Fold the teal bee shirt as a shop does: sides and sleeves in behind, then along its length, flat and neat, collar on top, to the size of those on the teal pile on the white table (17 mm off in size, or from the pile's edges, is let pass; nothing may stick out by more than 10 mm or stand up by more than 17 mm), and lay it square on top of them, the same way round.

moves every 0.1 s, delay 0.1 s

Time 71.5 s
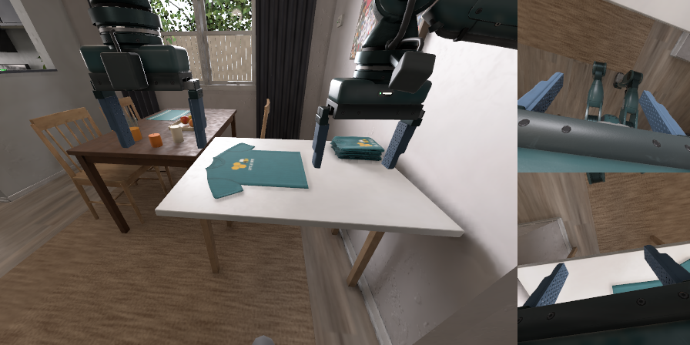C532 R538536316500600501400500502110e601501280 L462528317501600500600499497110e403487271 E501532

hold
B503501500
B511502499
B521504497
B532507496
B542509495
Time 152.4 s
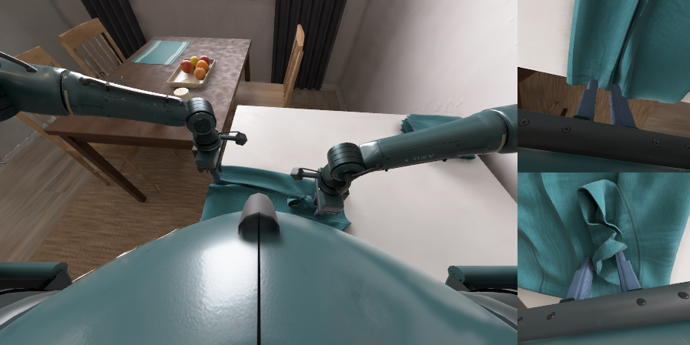C554 R542623307500600500509500600033e607533296 L468616334500600500490500400019e406529306 E500554

L504505512
L503505511
L503507509
L502509507
L502511505
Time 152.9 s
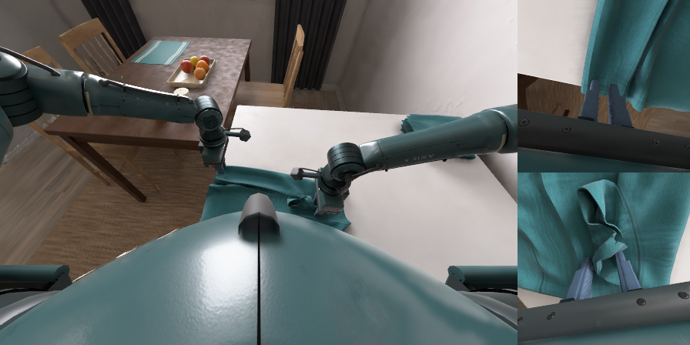C554 R542623307500600500509500600033e607533296 L470619339500600500490500400013e409532308 E500554

L501511504e506505503
L501510502e504504502
L501508501e502504501
Le501500500
L499501500500500500497
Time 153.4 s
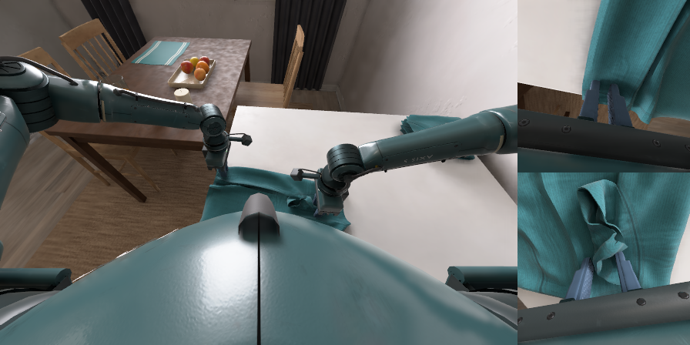C554 R542623307500600500509500600033e607533296 L470624341500600500490500400013e412534309 E500554

L499500500500500500508
hold
L500501500
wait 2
R500500502 L500501501
R500500504 L500501503
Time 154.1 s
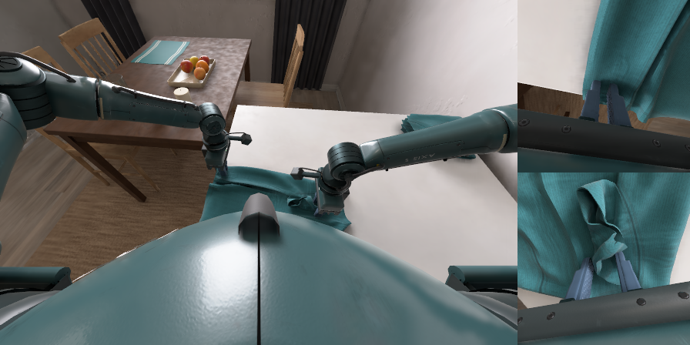C554 R542623307500600500509500600033e607533296 L470623341500600500490500400011e411533309 E500554

R501500507 L500500505
R502500509 L501500506
R502500511 L501501507
R502501511e498496502 L501501508
R502501511 L501501508
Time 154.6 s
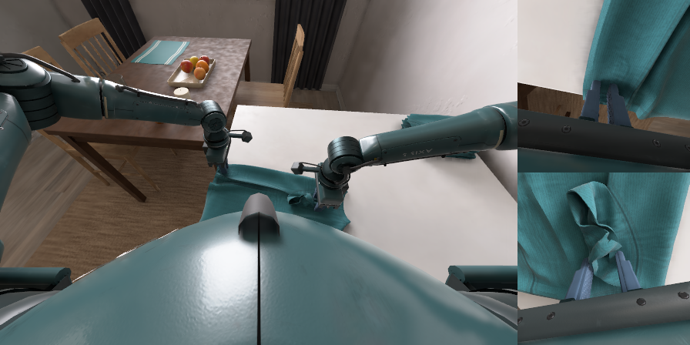C554 R543623312500600500509500600033e607533297 L470624344500600500490500400011e413534310 E500554

R502500512 L501501507
R501500511 L500501507
R502500511 L500501508
R502501511 L500501508
R502501510 L501500507
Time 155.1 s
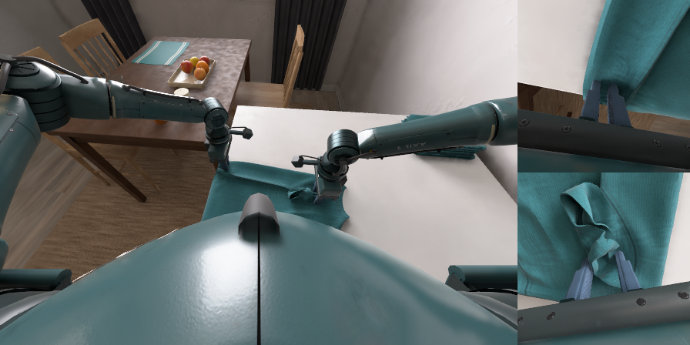C554 R544624318500600500509500600033e606532297 L471624348500600500490500400011e414535310 E500554

R501500507 L501500505
R501500505 L501501503
R500500503 L500501502
hold
hold
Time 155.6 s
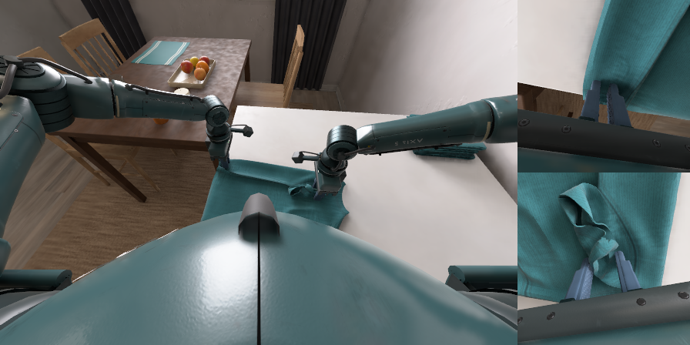C554 R544624321500600500509500600033e606533297 L471624350500600500490500400011e416536311 E500554

hold
R500501502 L500501501
R501501505 L500501503
R501500508 L500501504
R501500509 L500501505
R501500510 L500501505
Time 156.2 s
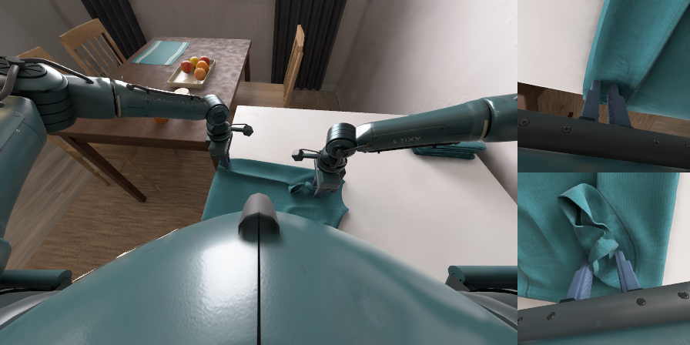C554 R544624324500600500509500600033e605533298 L471624351500600500490500400011e416537311 E500554

R501500512 L500501506
R501501513 L500501506
R501501512 L500501506
R501500512 L500501506
R501500512 L500501506
